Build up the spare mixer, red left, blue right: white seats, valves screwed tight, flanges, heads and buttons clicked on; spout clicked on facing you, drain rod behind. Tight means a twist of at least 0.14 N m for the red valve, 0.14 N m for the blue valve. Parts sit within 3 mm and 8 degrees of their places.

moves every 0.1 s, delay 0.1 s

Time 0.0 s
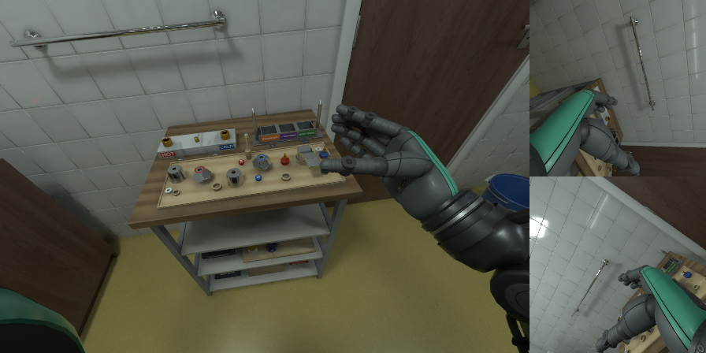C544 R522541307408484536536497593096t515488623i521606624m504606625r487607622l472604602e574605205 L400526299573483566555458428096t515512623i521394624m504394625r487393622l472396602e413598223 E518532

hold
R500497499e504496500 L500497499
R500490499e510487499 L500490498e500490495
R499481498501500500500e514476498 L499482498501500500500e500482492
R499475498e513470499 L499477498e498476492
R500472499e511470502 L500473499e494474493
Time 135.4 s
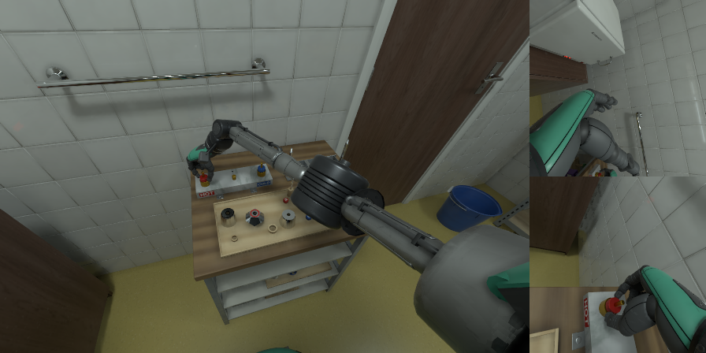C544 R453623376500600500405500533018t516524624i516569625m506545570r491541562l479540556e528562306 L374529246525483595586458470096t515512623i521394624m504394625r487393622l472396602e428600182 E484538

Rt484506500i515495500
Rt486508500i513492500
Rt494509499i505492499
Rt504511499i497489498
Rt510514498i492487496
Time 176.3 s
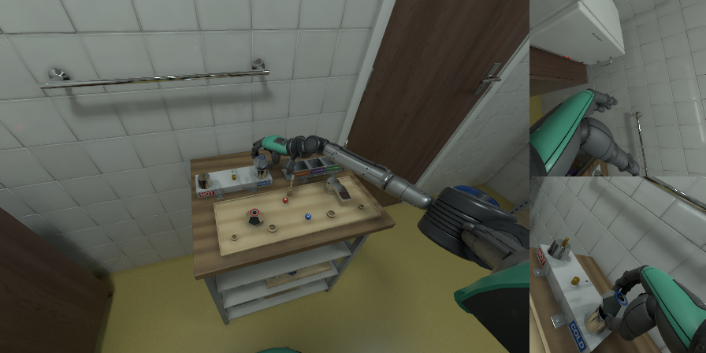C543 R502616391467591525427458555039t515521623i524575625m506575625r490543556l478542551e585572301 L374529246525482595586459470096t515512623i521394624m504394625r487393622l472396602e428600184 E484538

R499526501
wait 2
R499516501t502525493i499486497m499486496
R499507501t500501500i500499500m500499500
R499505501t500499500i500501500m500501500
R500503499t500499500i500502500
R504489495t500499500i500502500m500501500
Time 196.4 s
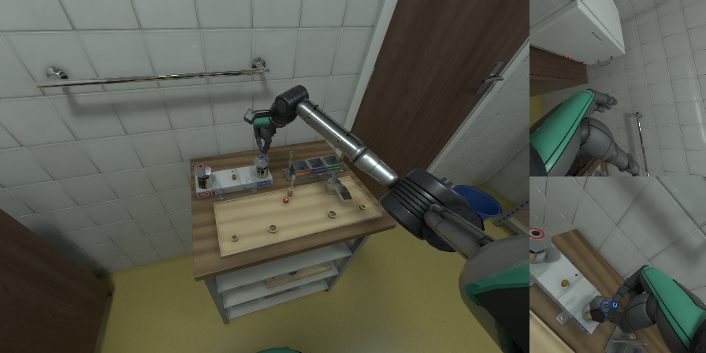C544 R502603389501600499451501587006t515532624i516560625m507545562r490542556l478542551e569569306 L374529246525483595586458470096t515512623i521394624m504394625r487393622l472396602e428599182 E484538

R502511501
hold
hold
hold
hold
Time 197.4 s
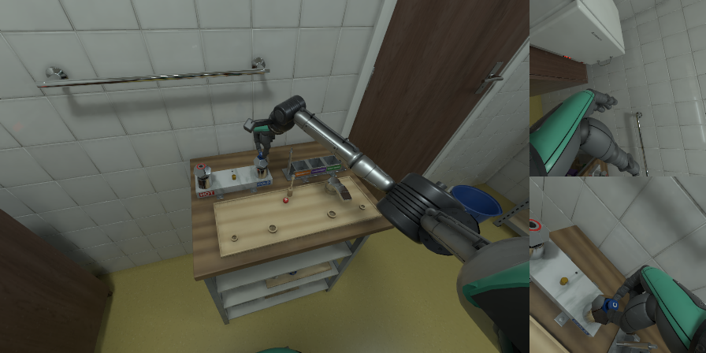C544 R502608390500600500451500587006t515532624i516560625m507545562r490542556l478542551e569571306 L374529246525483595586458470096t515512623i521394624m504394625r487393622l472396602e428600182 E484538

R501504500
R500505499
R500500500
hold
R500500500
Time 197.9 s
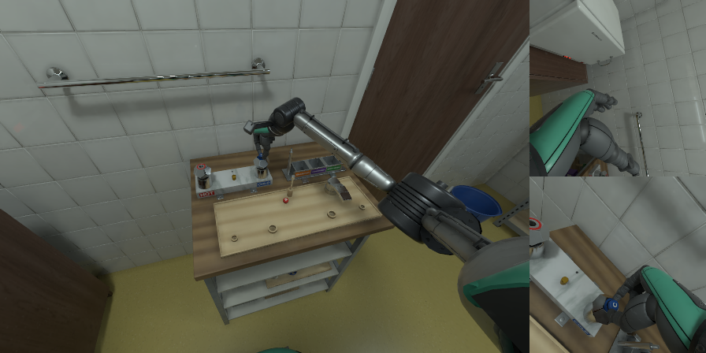C544 R502608390500600500451500587006t515532624i516560625m507545562r490542556l478542551e569571306 L374529246525483595586458470096t515512623i521394624m504394625r487393622l472396602e428600182 E484538

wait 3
Rt501508498i501492498r500501500
Rt500502499i500498499
Rt500499500i500501500r500499500
Rt500499500i500501500r500499500
Rt500498500i500502500
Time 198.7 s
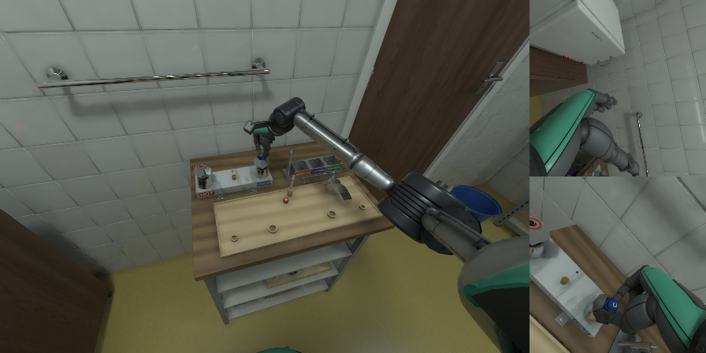C544 R502608390500600500451500587009t515530624i516562626m507545562r490542556l478542550e569571306 L374529246525483595586458470096t515512623i521394624m504394625r487393622l472396602e428600182 E484538

Rt500498500i500503500
Rt500496500i499505500m500500502r500500502l500499501
Rt500497500m500499505l500499503
Rm500497506r500499506l501498506
Rm500499504r500499504l500499504
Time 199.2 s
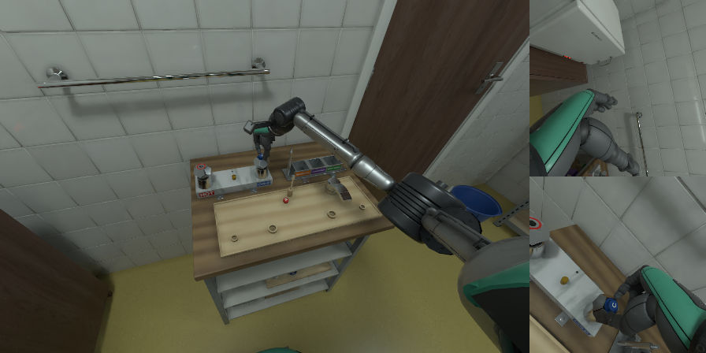C544 R502609390500600500451500587014t515526624i515567626m507544567r490541559l478540554e569571306 L374529246525483595586458470096t515512623i521394624m504394625r487393622l472396602e428600182 E484538

R500498500m500500502
R500494500m500500502r500500502l500500502
R501491499m500500502
R502491496m500500502r500500502
R504493494m500500502r500500502l501500502
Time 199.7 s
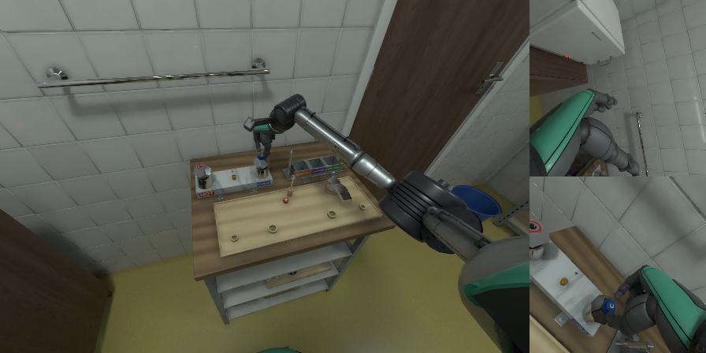C544 R503605389500600500451500587014t515526624i515568626m507543570r490540563l478540557e570570306 L374529246525483595586458470096t515512623i521394624m504394625r487393622l472396602e428600182 E484538

R505496491m500500502r500500502
R505498489m500500502r500500502
R505500492m499500502l500499501
R503500495m499500502
Rm500501502
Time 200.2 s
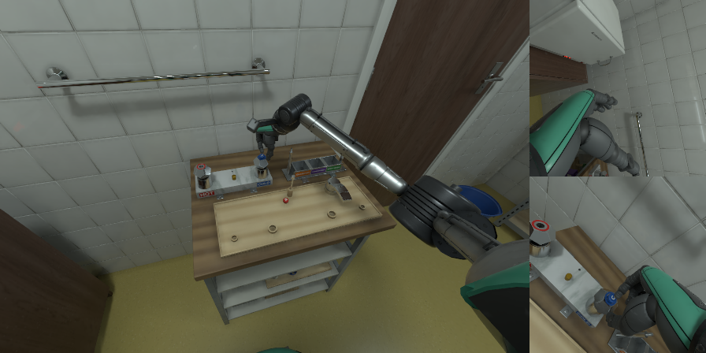C544 R505605385500600500451500587014t515526624i515568626m506543573r490540566l479539560e574571304 L374529246525483595586458470096t515512623i521394624m504394625r487393622l472396602e428600182 E484538

hold
hold
hold
R499503500
R499508501
R499511501
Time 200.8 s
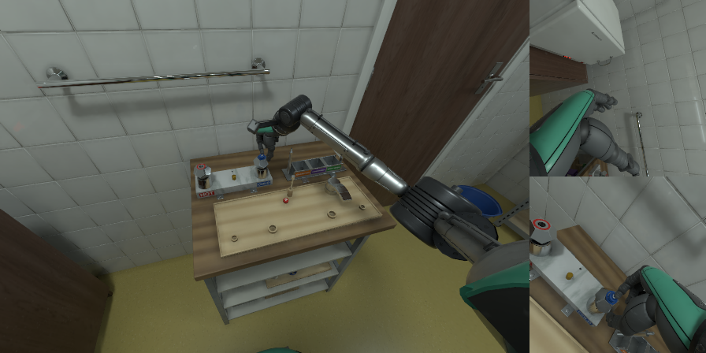C544 R505606385500600500451500587014t515526624i515567626m507544574r490540566l478539560e574572304 L374529246525483595586458470096t515512623i521394624m504394625r487393622l472396602e428600182 E484538

R500512500
R501516499i500501500
R502519499
R501520499i500502501
R501522499i500503501
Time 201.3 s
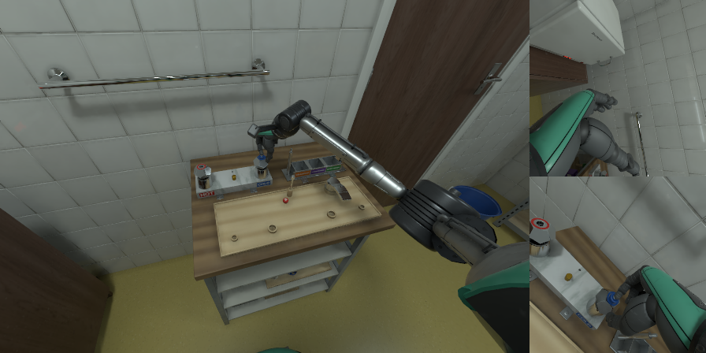C543 R504607387498600503451496587013t515526624i515565624m507544574r490540566l478539560e574573304 L374529246525482595586459470096t515512623i521394624m504394625r487393622l472396602e428600183 E484538

R502523498i500504502
R502524497i500505502
R502525497i500506503
R502526498495500497500
Ri500507503
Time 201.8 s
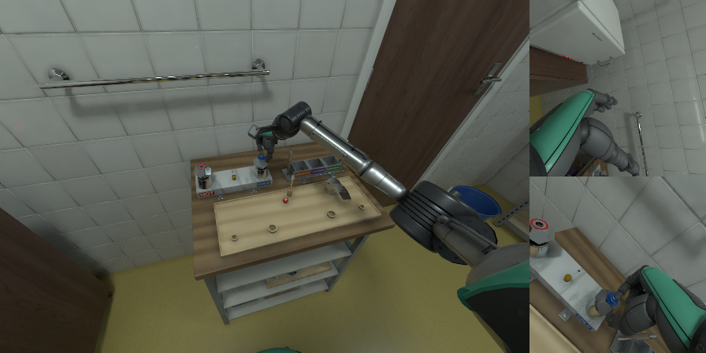C543 R504607387497600504452495587013t515526624i515564624m507544574r490540566l478539560e574573304 L374529246525482595586459470096t515512623i521394624m504394625r487393622l472396602e428600183 E484538

Ri500508503
R502527497i500509503
hold
Ri499510503
Ri499511502
hold
Ri500512502
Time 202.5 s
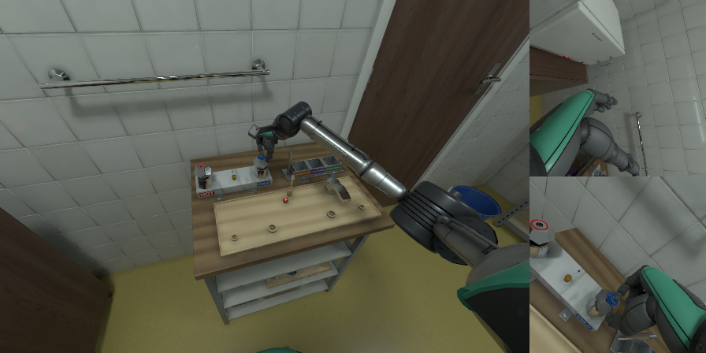C543 R504607387497600504452495587013t515526624i515565625m507544575r490540566l478539560e574573304 L374529246525482595586459470096t515512623i521394624m504394625r487393622l472396602e428600183 E484538

R501525499t500499500i500513502
R501515498i500514503
R501503498i500515502
R501492498496499497500
R502485497499497497500
R506491489503492496500i499497500
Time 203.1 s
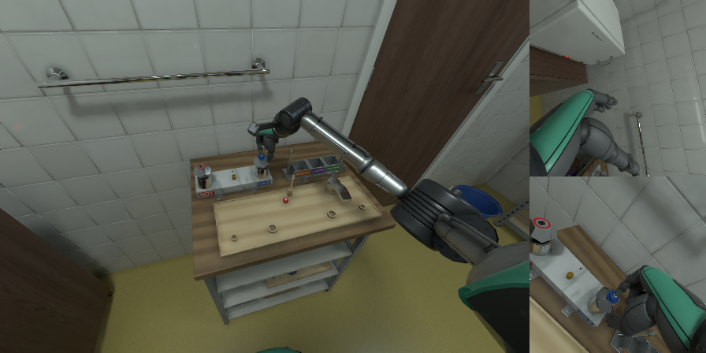C544 R505604384500600501451500587021t515525624i515579627m507544575r490540566l478539560e575571303 L374529245525483595586458470096t515512623i521394624m504394625r487393622l472396602e428599181 E484538

R509506480505487494500i500491499
R511515477506485493500i500491499
R512517478506485493500i500494499
R512517478506485493500
R511517477506485493500
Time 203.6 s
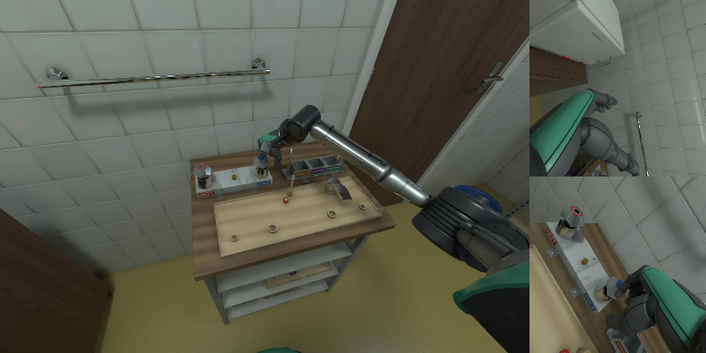C544 R510608376509599511433498574017t515525624i515570626m507544575r490540566l478539560e585573299 L374529246525483595586458470096t515512623i521394624m504394625r487393622l472396602e428600182 E484538

R511517477506484494500
R512517478506485494500
R512517478506485493500
R512517478505485493500
R511516479505486494500
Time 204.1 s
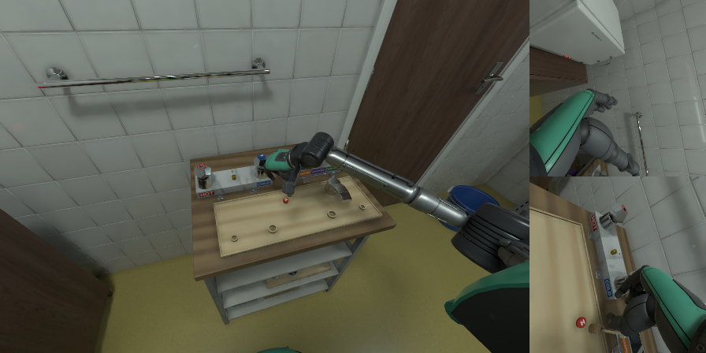C544 R517618363517594528413501549017t515525624i515569626m507544574r490540566l478539560e599572289 L374529246525483595586458470096t515512623i521394624m504394625r487393622l472396602e428600182 E484538

R511514481505487495500
R509512484504489496500
R506509488503492497500
R503504494
R501501499500499499500
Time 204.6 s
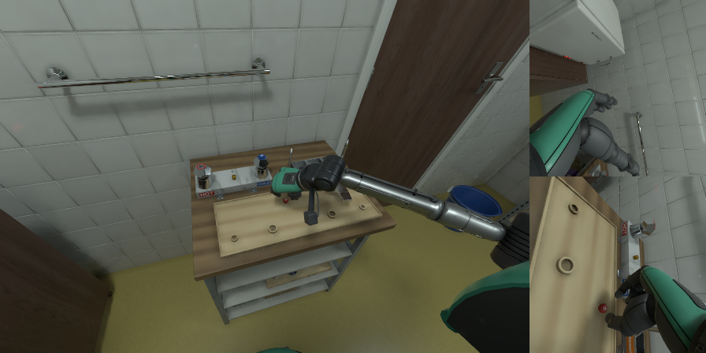C544 R522624355517590539405505531017t515525624i515569626m507544574r490540566l478539560e606569284 L374529246525483595586458470096t515512623i521394624m504394625r487393622l472396602e428600182 E484538

hold
hold
R500505504
R500510508
R501514509
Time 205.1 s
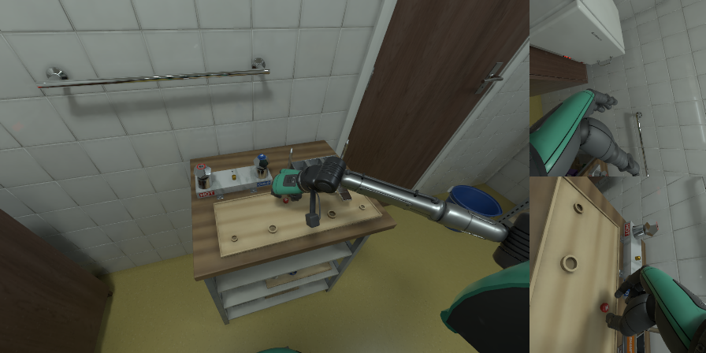C544 R522625356518590539405506531017t515525624i515569626m507544574r490540566l478539560e604570284 L374529246525483595586458470096t515512623i521394624m504394625r487393622l472396602e428600182 E484538

R501515508
R502513506
R501510505
R501507504
R501505502
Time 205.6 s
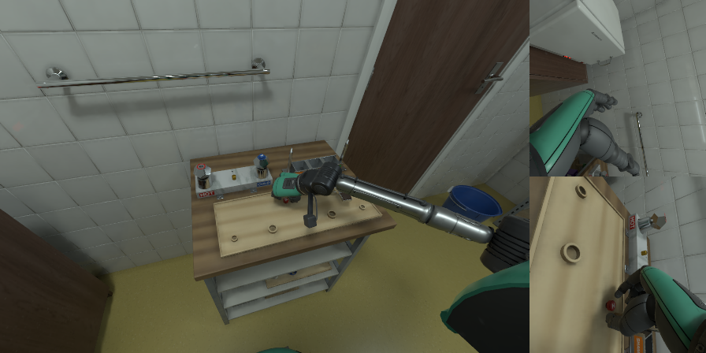C544 R522632360518590539405506530017t515525624i515569626m507544574r490540566l478539560e602572285 L374529246525483595586458470096t515512623i521394624m504394625r487393622l472396602e428600182 E484538

hold
hold
hold
Rt500504500i500494500
hold
Rt500505500i500494500
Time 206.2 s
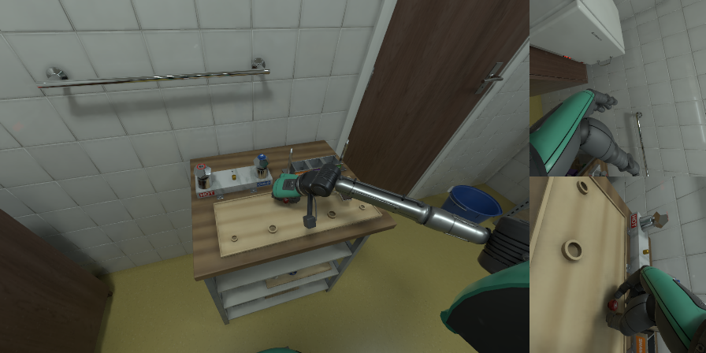C544 R523633360518590539405506531013t515527624i515566626m507544574r490540566l478539560e602572285 L374529246525483595586458470096t515512623i521394624m504394625r487393622l472396602e428600182 E484538

Rt500505500i501493500
Rt500504500i501494500
Rt500501499i500497499
Rt501505499i501494498m500500499r500500499l500500499
Rt501510497i501490496m500500497r500500497l501500497
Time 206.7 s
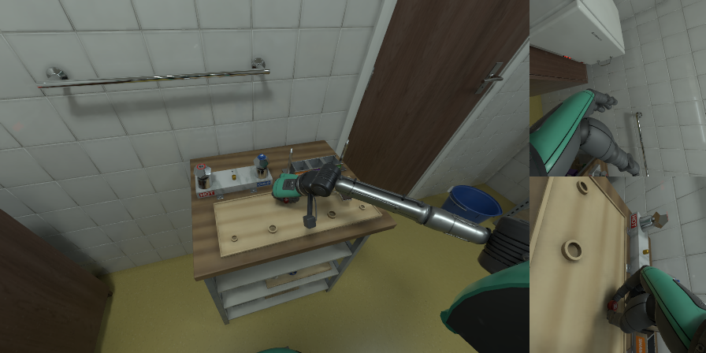C544 R523633360518590539405506531007t515530624i515560626m507544574r490540566l478539560e602572285 L374529246525483595586458470096t515512623i521394624m504394625r487393622l472396602e428600182 E484538

R500500501t502513496i502489496
Rm500500497r500500497l501501497
Ri502489497m500500497r500500497l501501497
Rm500500497
Rt501511497m500500497r500500497l500500498
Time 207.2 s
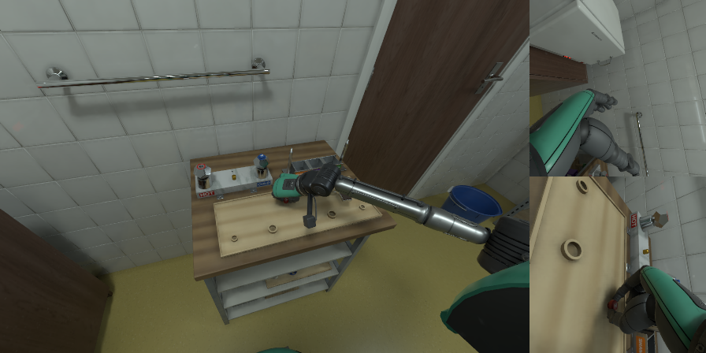C544 R523633360518590539405506531006t515531624i516560626m507544569r490540561l479540555e602572285 L374529246525483595586458470096t515512623i521394624m504394625r487393622l472396602e428600182 E484538

hold
Rm500500497r500501497l500500498
R498493497
R495482492t502511497m500500497l500501498
R485476495m500500497r499501499
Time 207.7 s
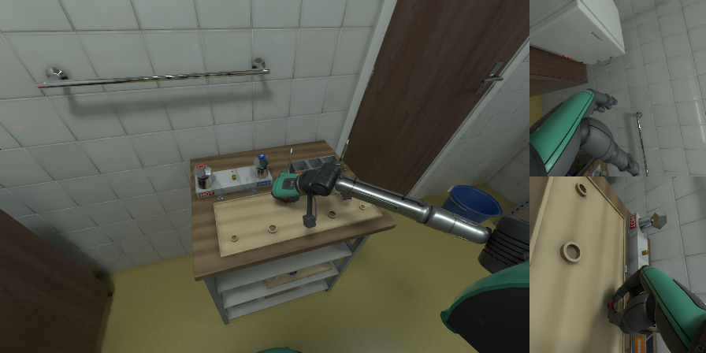C544 R522629359518590539405505531006t515531624i516560626m507544565r491541557l479540552e603572285 L374529246525483595586458470096t515512623i521394624m504394625r487393622l472396602e428600182 E484538

R469477503500498501500e483503515
R458481509500497501500
R455482512500497501500m500501499r500501499l500501499
R454482512500497501500
R455481511501497501500
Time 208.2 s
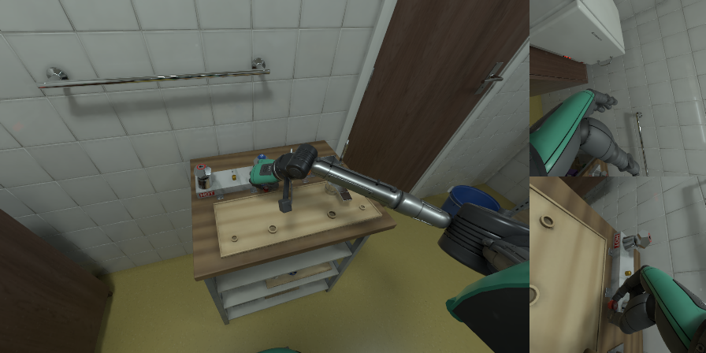C544 R501619363515591540404504526006t515531624i516560626m507545563r490542556l478542551e588575295 L374529246525483595586458470096t515512623i521394624m504394625r487393622l472396602e428600182 E484538

R455481511501497501500
R455482511501497501500
R455482511501497501500
R456482512500498501500
R456482512500498502500
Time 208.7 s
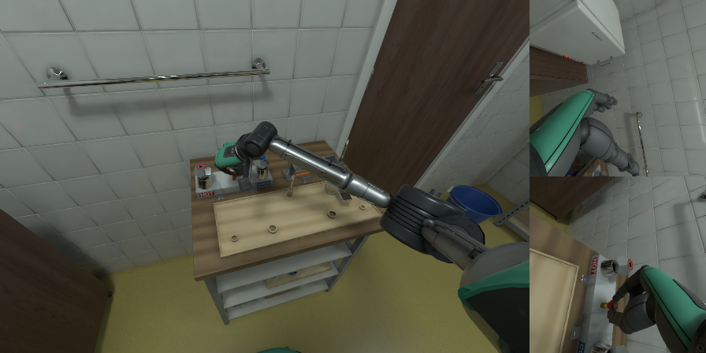C544 R476609370511591541402503522006t515531624i516560626m507545563r490543556l478542551e565574305 L374529246525483595586458470096t515512623i521394624m504394625r487393622l472396602e428600182 E484538

R455482511501497502500
R457483511501497501500
R459486510501497501500
R469497507
R486511504501499501500
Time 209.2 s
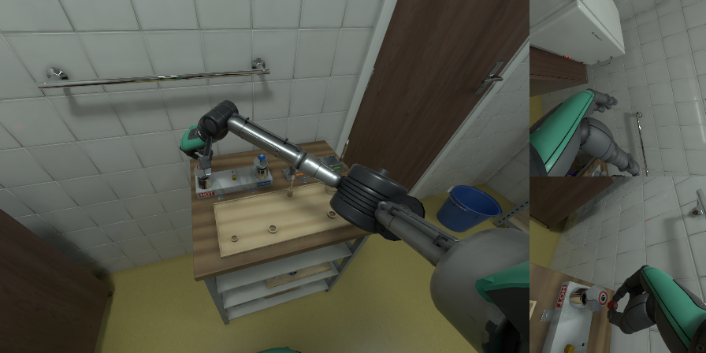C544 R454602375508591542401501517006t515531624i516560626m507545563r490543556l478542551e544567308 L374530246525483595586458470096t515512623i521394624m504394625r487393622l472396602e428600182 E484538

R498515502
R502509500
hold
hold
hold
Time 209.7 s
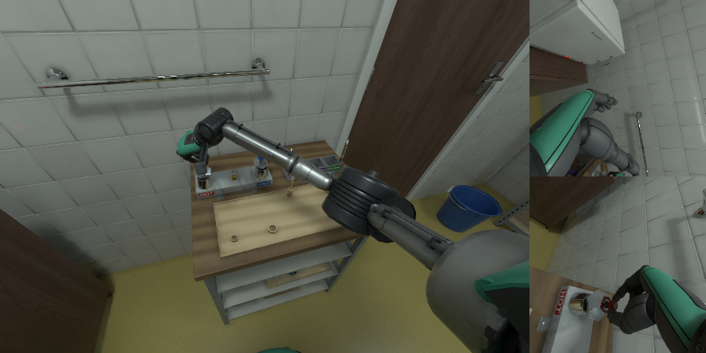C544 R453606376507590542401500516006t515531624i516560626m507545563r490543556l478542551e543569307 L374529246525483595586458470096t515512623i521394624m504394625r487393622l472396602e428600182 E484538

hold
R500501501t503511497r500501500
R500503501
hold
R500502499
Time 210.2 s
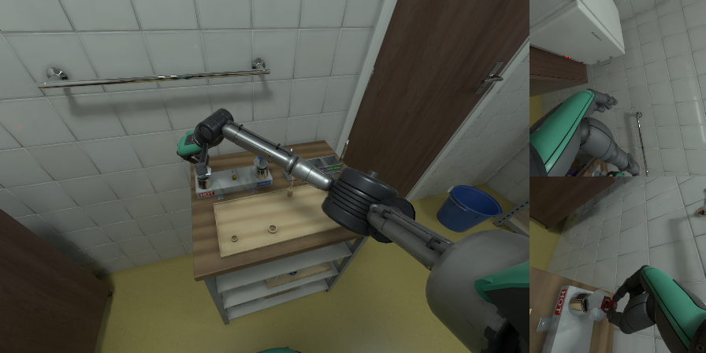C544 R453607376507590542401500517006t516531624i516560626m507545563r490543556l478542551e543569307 L374529246525483595586458470096t515512623i521394624m504394625r487393622l472396602e428600182 E484538

R500503499
R500504500
R500503500
R500503500
R500505500
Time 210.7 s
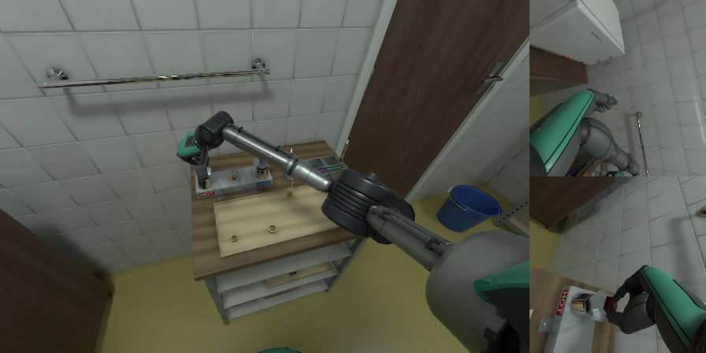C544 R453609376507590542401500516006t516531624i516560626m507545563r490543556l478542551e543569307 L374529246525483595586458470096t515512623i521394624m504394625r487393622l472396602e428600182 E484538

R500500500
hold
hold
hold
hold
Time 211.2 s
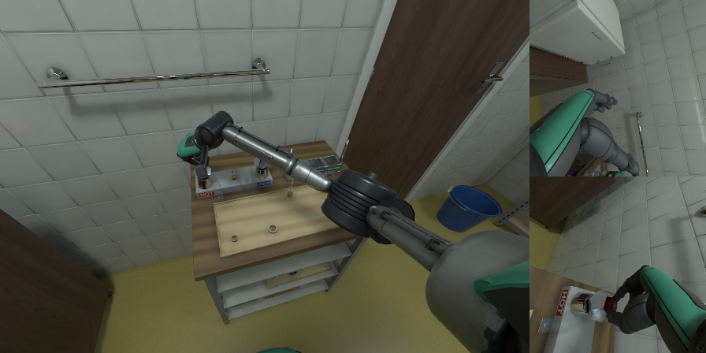C544 R453608376507590542401500516006t516531624i516560626m507545563r490543556l478542551e543569307 L374529246525483595586458470096t515512623i521394624m504394625r487393622l472396602e428600182 E484538

hold
Rt501507498i501492497
Rt500502500i500498500
Rt500499500i500501500
Rt500499500i500502500
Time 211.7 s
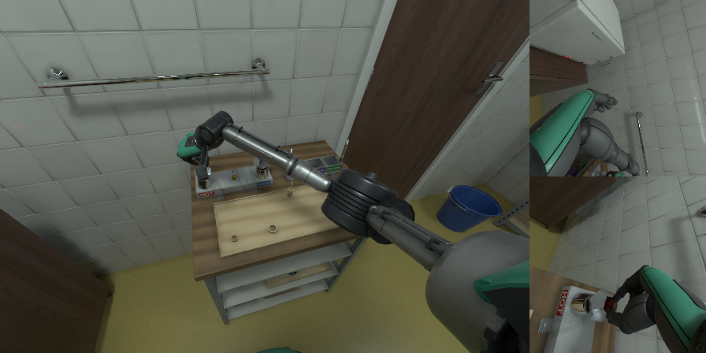C544 R453608376507590542401500516008t516529624i516560626m507545563r490543556l478542551e543569307 L374529246525483595586458470096t515512623i521394624m504394625r487393622l472396602e428600182 E484538

Rt500499500i500503500
Rt501498500i500503500
Rt500496500i499508500m500500502r500499502l500499501
Ri499508500m500497504r500500504l501498505
Rt499499500i499505500m500500505r500499504l500499504
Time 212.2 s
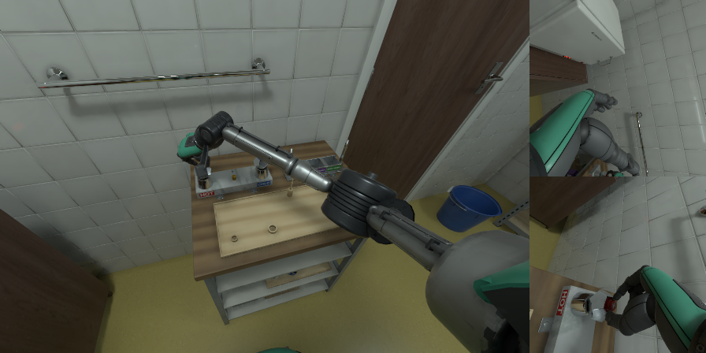C544 R453609376507590542401500517015t516526624i515566626m507545564r490543557l478541551e543569307 L374529246525483595586458470096t515512623i521394624m504394625r487393622l472396602e428600182 E484538

Rt499501500i500501500m499500506l501498504
R501498500499500500500i500499500m499500506r500497504l500499504
R501495500497500501500m500500502r500498504l500499504
R501492501495500501500m500500502r500499504
R502492501492500501500i500499500m500500502
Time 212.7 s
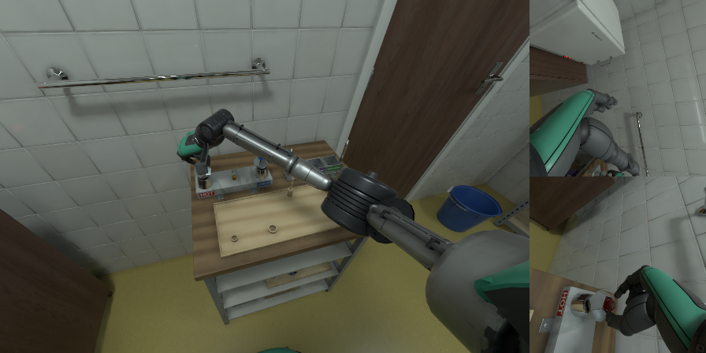C544 R453607376506592538401500517015t515526624i515568626m506544571r490540564l478539559e542568307 L374529246525483595586458470096t515512623i521394624m504394625r487393622l472396602e428600182 E484538

R504493501489500501500m500500502r500500502l501500501
R507496501487500502500m500500502
R509497501486500502500m500500502
R510498502486500502500
R508498501486500502500
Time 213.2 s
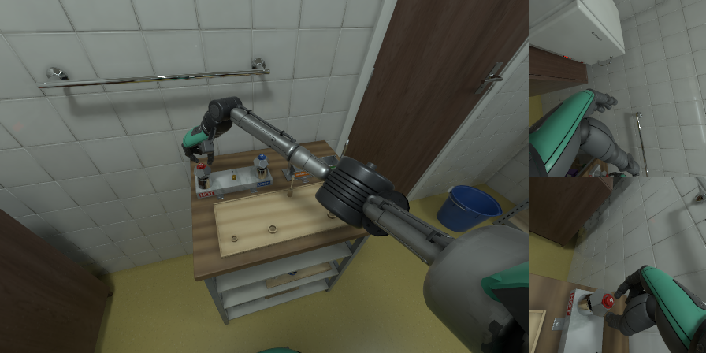C544 R457605376503599515401500517015t515526624i515568626m506543574r490540566l479539560e539564309 L374529246525483595586458470096t515512623i521394624m504394625r487393622l472396602e428600182 E484538

R506499501486500502500
R504499501488500501500
R502499500
R501500500
R501500500500500500500
